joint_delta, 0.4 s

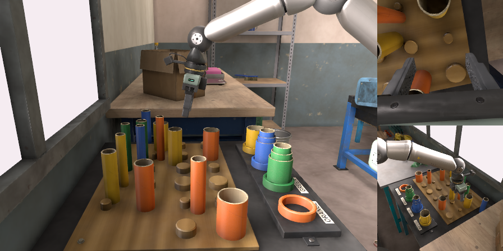R joints 13 45 -6 70 6 56 -11, 692 -183 141, 18 -3 -98, -15 -99 0, 68. Torso joints 469. Base. Camera 723 696 363, -4 -95 -30, -100 4 0

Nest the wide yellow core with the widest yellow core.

R500627500269505558531500 B500500500
